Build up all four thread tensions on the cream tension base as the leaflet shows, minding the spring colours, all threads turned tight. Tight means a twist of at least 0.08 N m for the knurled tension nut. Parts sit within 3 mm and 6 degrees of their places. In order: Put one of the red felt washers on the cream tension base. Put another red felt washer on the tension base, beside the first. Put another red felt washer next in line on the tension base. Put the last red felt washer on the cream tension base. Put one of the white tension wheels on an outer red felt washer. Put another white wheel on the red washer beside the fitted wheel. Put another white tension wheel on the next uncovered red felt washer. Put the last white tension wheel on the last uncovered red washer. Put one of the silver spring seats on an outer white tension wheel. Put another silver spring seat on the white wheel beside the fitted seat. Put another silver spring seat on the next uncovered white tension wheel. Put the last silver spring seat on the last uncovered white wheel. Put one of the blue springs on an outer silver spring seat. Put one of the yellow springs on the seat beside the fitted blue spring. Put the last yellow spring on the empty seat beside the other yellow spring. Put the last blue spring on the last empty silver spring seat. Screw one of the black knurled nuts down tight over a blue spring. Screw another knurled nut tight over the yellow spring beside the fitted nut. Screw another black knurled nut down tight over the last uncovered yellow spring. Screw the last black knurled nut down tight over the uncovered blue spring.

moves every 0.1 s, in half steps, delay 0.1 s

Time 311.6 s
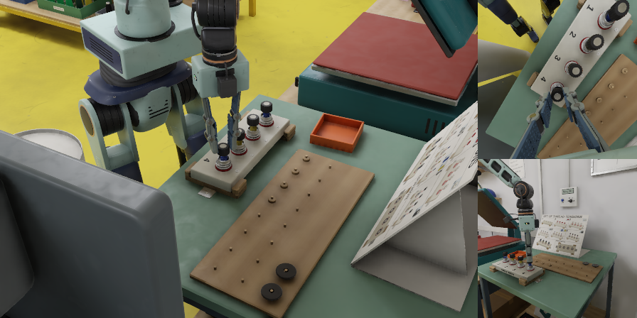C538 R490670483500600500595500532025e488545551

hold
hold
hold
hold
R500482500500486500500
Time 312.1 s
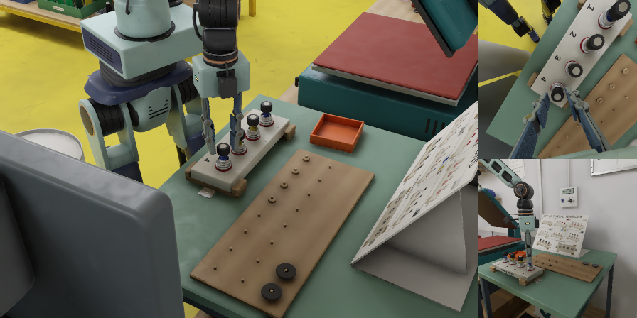C538 R490670483500600500595500532036e489545551

R500464500500468500500
R498460502500440500500
R498466506502416500500
R497468514502404500500
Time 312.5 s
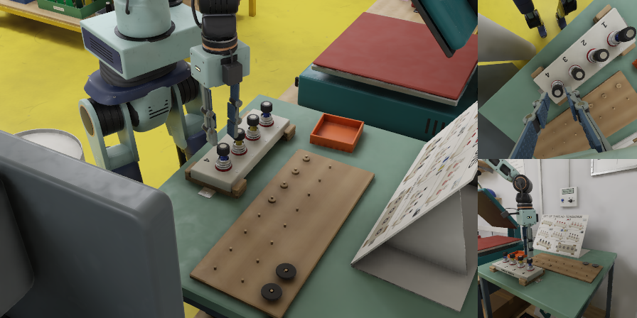C538 R489662484500600500573500568036e482540553

R493466522500398500540
R489466533500398500540
R488470539502398500540
R488472539502398500540
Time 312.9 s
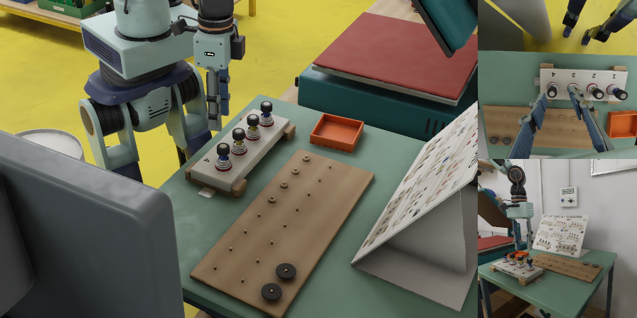C538 R487656489500600500514500599053e472534557

R488472537500398500540
R490474537500398502540
R490476537502400502540
R490474537502398502536
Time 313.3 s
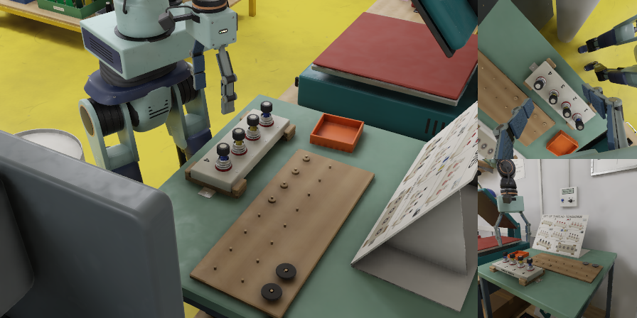C538 R484649498500600499432500574116e456528564

R490472537502398500500
R488474539502396500500
R488474537502398502500
R490474537502400502500
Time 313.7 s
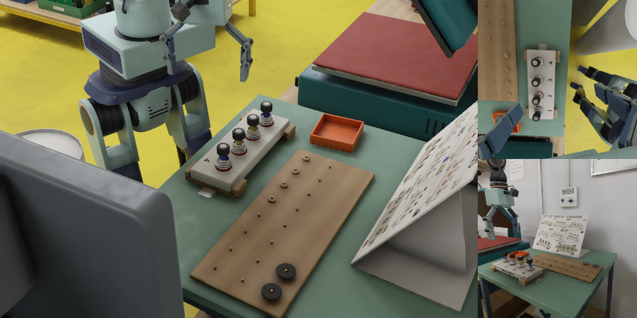C538 R481643506500600499400500504138e444526571

R492474536502398500500
R490474537502400500500
R490476535500404500500
R491480530500416500500e453504518
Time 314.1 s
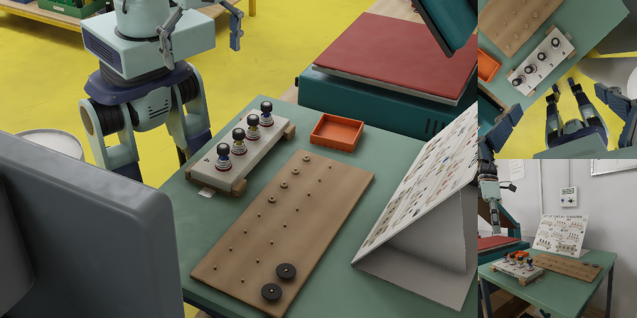C538 R479638513500600500419500441138e436526575

R493484522502438502500e464504508
R496492510502468502500
hold
hold
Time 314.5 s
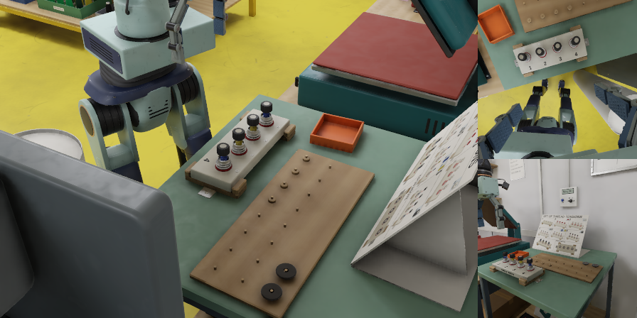C538 R478635517500600500448500414138e428527578

hold
hold
hold
hold
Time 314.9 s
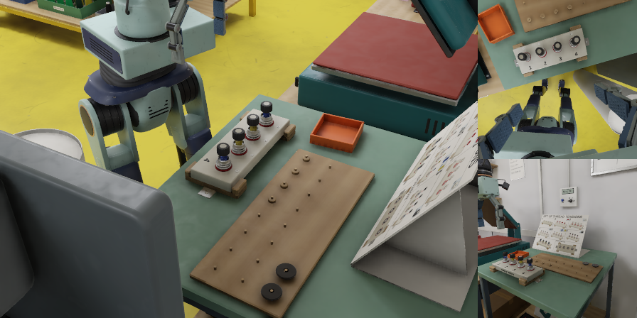C538 R478635517500600500448500415138e428527578

hold
hold
hold
hold
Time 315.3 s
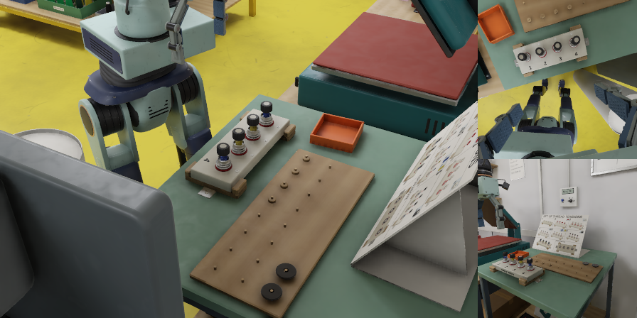C538 R478635517500600500448500415138e428527578

hold
hold
hold
hold
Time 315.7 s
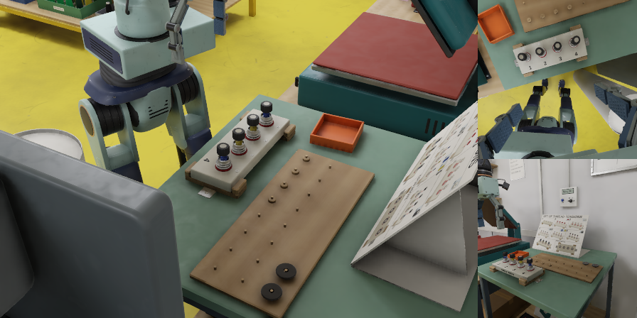C538 R478635517500600500448500415138e428527578

done
